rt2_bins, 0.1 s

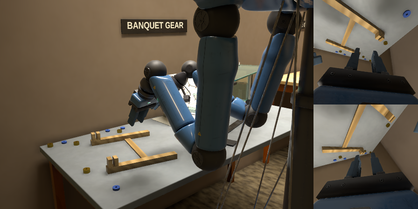R 521 11 217, 52 50 -69, -39 86 33, 30. L 442 181 210, 51 -1 -86, -2 100 -3, 36. Base. Camera -328 842 532, 68 -69 -25, -71 -70 -2

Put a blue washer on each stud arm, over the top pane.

0 128 128 128 128 128 128 173 128 128 128 128 128 128 157 136 123 140
